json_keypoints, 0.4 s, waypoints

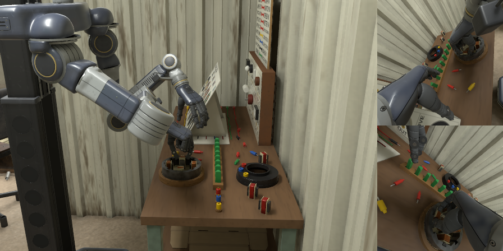R 383 6 58, 3 -2 -100, 100 -1 3, 11, tips 15 30 124, 16 67 125, 7 45 62, -10 43 56, -22 42 51. L 398 186 120, 0 0 -100, -71 71 -1, 96, tips 15 12 123, 21 -106 124, 4 -106 125, -13 -107 122, -28 -104 102. Base. Camera 489 -1177 583, -6 94 -33, 100 6 -1
{"right": {"points": [380.0, 8.0, 177.6, 367.8, 6.2, 57.2, 399.0, 5.7, 58.1], "thumb": [15.4, 29.9, 124.2], "index": [16.4, 67.4, 125.1], "middle": [6.6, 44.9, 62.3], "ring": [-10.0, 43.1, 55.5], "little": [-21.8, 41.6, 50.9]}, "left": {"points": [397.2, 186.4, 240.5, 356.5, 226.8, 120.1, 438.7, 144.8, 120.8], "thumb": [15.0, 12.0, 123.1], "index": [21.1, -105.7, 124.2], "middle": [4.0, -106.2, 125.3], "ring": [-12.5, -106.9, 121.5], "little": [-28.1, -104.4, 102.2]}, "base": [0.0, 0.0, 0.000]}

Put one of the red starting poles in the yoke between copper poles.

{"right": {"points": [381.2, 7.1, 188.2, 367.9, 5.4, 67.8, 401.2, 4.9, 68.7], "thumb": [15.3, 26.1, 124.1], "index": [15.2, 66.3, 125.1], "middle": [6.6, 43.8, 68.3], "ring": [-10.0, 40.8, 59.9], "little": [-21.8, 39.6, 55.9]}, "left": {"points": [397.2, 186.3, 240.5, 356.5, 226.7, 120.2, 438.6, 144.8, 120.8]}, "base": [0.0, -0.1, 0.000]}
